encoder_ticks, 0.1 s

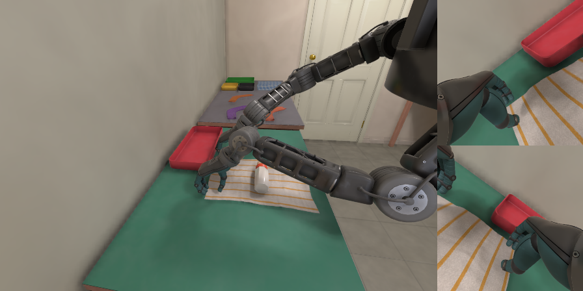R joints 58 17 -81 76 -154 65 -110, 621 -15 32, 0 0 -100, 100 -1 0, 32, tips 15 24 124, 21 70 125, 4 71 125, -12 71 122. L joints 26 13 -21 83 9 -68 20, 643 196 34, 0 0 -100, -100 0 0, 32, tips 15 -23 124, 21 -70 125, 4 -70 125, -12 -71 122. Torso joints 360. Camera 508 703 487, 18 -86 -48, -98 -19 -4
2712,2240,1126,2915,297,2793,791,32,15,24,124,21,70,125,4,71,125,-12,71,122,2342,2201,1809,2990,2149,1277,2273,32,15,-23,124,21,-70,125,4,-70,125,-12,-71,122,360

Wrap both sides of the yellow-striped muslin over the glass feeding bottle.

2710,2235,1123,2905,294,2786,793,32,15,24,124,21,71,125,4,70,125,-12,71,122,2340,2199,1807,2985,2146,1283,2275,32,15,-23,124,21,-70,125,4,-70,125,-12,-71,122,360
